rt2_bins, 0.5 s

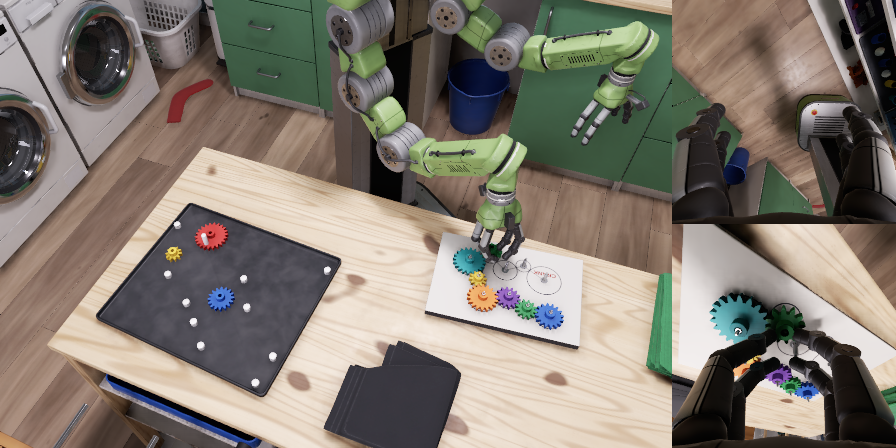R 545 -128 64, 24 -7 -97, 26 96 0, 15, tips 18 -14 147, 18 17 147, -18 13 145, -18 -13 145. L 397 351 97, 0 0 -100, 0 -100 0, 126, tips 18 74 147, 18 -74 147, -18 -74 147, -18 74 147. Base. Camera 1037 -808 1148, -55 30 -78, 52 85 -4

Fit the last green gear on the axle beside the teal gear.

0 128 128 119 128 128 128 255 128 128 128 128 128 129 128 128 128 128 128 128 128 128 128 128 128 128 0 128 128 128 128 128 128 128 128 128 128 128 128 128 128 128
